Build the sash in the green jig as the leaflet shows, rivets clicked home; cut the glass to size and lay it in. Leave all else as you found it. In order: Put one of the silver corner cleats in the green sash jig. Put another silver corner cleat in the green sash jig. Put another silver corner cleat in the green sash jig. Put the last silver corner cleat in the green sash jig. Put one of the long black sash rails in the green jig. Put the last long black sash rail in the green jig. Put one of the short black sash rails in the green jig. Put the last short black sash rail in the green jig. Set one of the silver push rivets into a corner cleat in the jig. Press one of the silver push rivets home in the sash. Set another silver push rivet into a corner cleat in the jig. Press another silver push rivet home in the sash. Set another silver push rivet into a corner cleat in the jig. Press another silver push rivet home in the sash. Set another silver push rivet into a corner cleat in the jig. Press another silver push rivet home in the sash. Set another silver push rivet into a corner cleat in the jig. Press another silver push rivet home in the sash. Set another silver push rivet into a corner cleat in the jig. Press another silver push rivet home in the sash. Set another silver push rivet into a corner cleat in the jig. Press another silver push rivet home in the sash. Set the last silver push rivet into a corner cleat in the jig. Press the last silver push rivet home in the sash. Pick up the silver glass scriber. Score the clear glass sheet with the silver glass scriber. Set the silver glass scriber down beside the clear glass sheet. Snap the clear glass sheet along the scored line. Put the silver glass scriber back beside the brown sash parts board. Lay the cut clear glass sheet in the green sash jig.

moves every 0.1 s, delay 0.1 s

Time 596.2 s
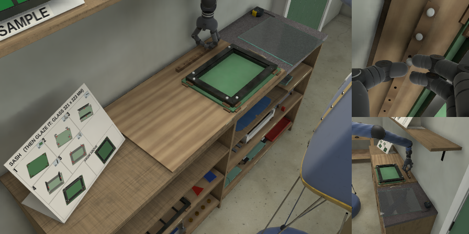C546 R541758630500600500592500461003t500485659i515511661m485509660e636628596

R549493497e543494506
R550496497
R550498497
R548497497
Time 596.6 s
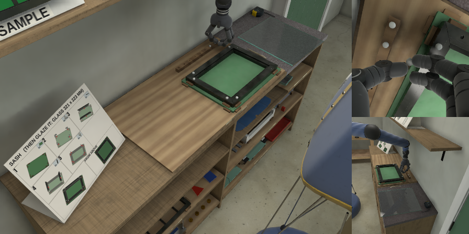C546 R561755629499600500592501461003t500485659i515511661m485509660e656624599

R543497496
R537498497
R525502498
R514506498
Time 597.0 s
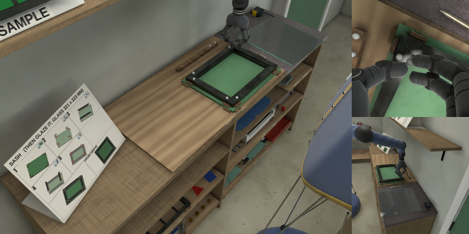C546 R580755628499600500592501461003t500485659i515512661m485509660e675625599

hold
R501500499
hold
R501498498
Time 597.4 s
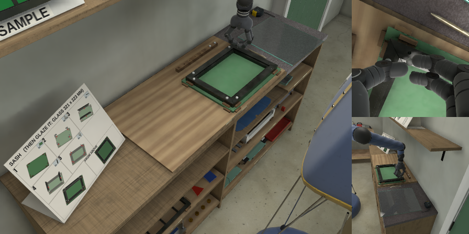C546 R583757628500600500592500461003t500485659i515512661m485509660e678626598

R501498499
R501499502
R501500504
R500500503
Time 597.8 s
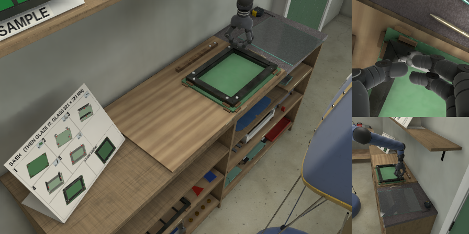C546 R584757629500600500592500461003t500485659i515512661m485509660e678626598

R500500500
R500501498
R501502498
R501502499
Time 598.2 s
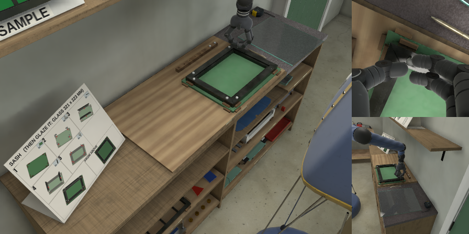C546 R584758629500600500592500461003t500485659i515512661m485509660e677627598

R500502499
R500502499
R500501498
R500501498
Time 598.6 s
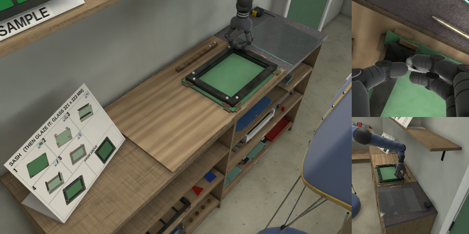C546 R583760630500600500592500461003t500485659i515511661m485509660e677627599

R501501499
R501500499
hold
hold
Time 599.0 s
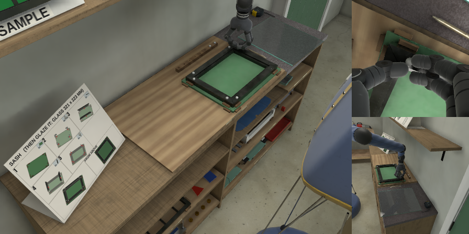C546 R583761630500600500592500461002t500485658i515510660m485509660e677628599

R500500498t500502500i500498499
R500501498i500497499m500499500
R501502499e494500500
R501502499m500499499
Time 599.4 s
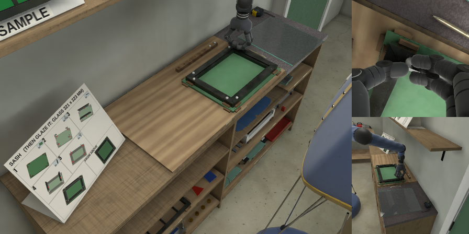C546 R583761629500600500592500461001t500486658i515510659m485509660e676627599

R501502499
hold
R501500498
hold
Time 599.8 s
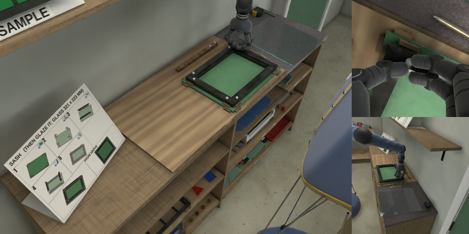C546 R583762630500600500592500461001t500486659i515510660m485508659e676627599

R501500499
hold
Ri500498499
Rt500501500i500499500
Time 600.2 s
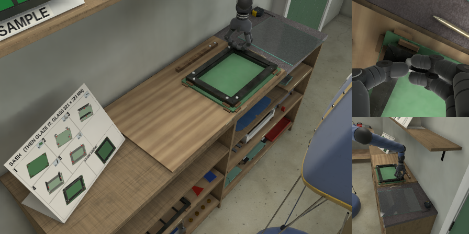C546 R583762630500600500592500461001t500486659i515510660m485508659e676627599

Rt500499500i500501500m500501500
Rt500497500i500502500m500503500
Rt500496500i500504500m500504500
Rt500495500i500505500m500505500
Rt500493500i500508500m500508500
Rt500497500m500507501
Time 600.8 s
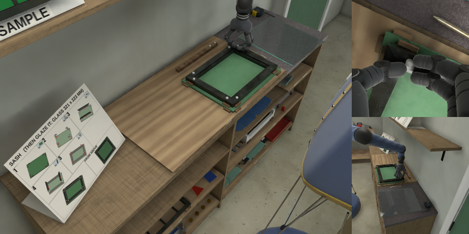C546 R584762630500600500592500461008t500482658i515514660m485512659e676627599

hold
Rm500503501
hold
R500496498
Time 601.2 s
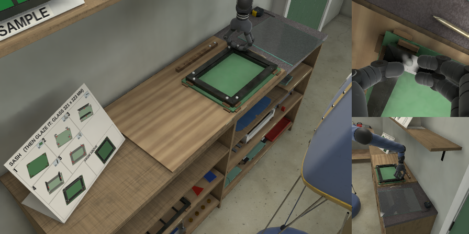C546 R584762630500600500592500461018t500479658i515520660m485519660e676627599

R500494498
R501490499
R503487499
R509489499
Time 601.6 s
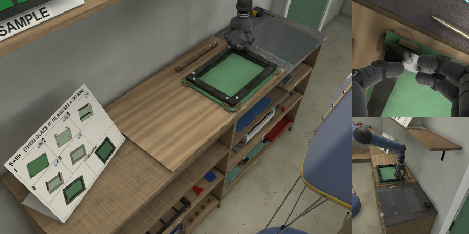C546 R584759630500600500592500461018t500479658i515520660m485519660e677626598

R515494499
R513499498
R507502499
R502505499
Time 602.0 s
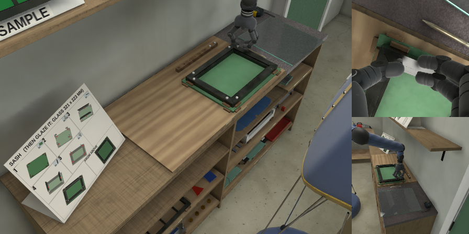C546 R589758629500600500592500461018t500479658i515520660m485519660e682626598

R500506499
R500506498
R502507498
R502509498t500498502
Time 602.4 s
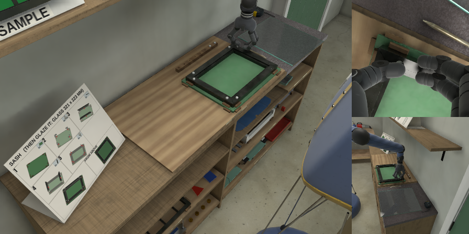C546 R588761630500600500592500461016t500481656i515520660m485519660e681627598

R502510499t500497503
Rt500496504
R502505498t500496505
R503505498t500495506
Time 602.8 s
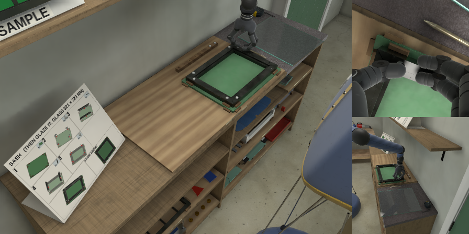C546 R588762630499600500592501461016t500481655i515520660m485519660e681628598

Rt500495507
R502503498t500493508i500501500m500502500
R500495499t500492508
R494487500t500491507m500501500
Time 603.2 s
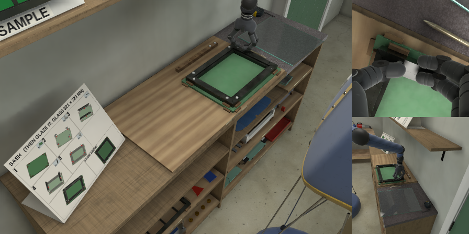C546 R589762630499600500592501461017t500481657i515520660m485520660e682628598

R476488503t500493505e470494502
R458493505t500500499
R450496506t500504496
R450499507
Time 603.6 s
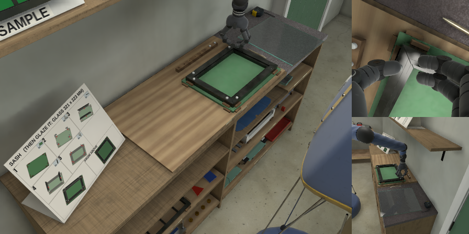C546 R573759633500600499592500461024t500475661i515521660m485521660e665626599

R452502507t500503497
R452501507
R459503506
R467506505e459507495
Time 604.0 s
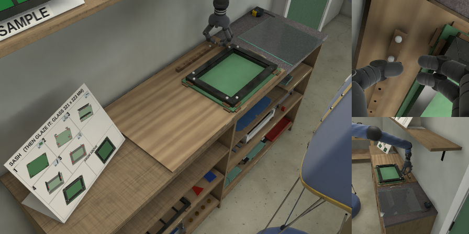C546 R554760636500600499592499461021t500477659i515521660m485521660e648628598

R482510502
R494512499
R502512499
R502508499
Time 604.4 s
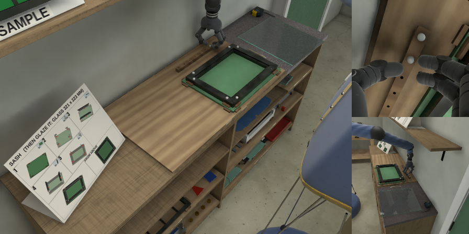C546 R547766638500600500592500461021t500477659i515521660m485521660e636631597

hold
R500499498
R500499498
hold
Rt500503500i500497500m500496500
Rt500504500i500496500m500495500
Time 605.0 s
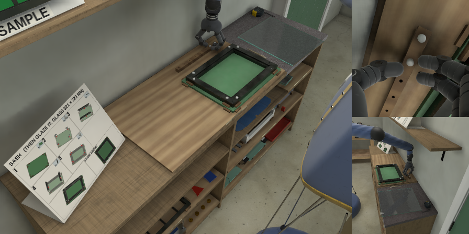C546 R547767638500600500592500461021t500478658i515521659m485521660e636632597

Rm500495500
Rt500503501i500496501m500495500
Rt500503501i500496501m500495500
Rt500503500i500496500m500495500
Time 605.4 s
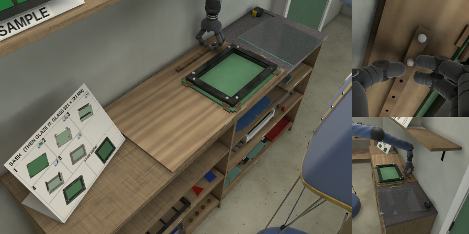C546 R547767638500600500592500461012t500481658i515517660m485515660e636632597

Rt500504500i500495500m500495500
Rt500504500i500495500m500495500
Rt500504500i500495500m500496500
Rt500504500i500495500m500497500
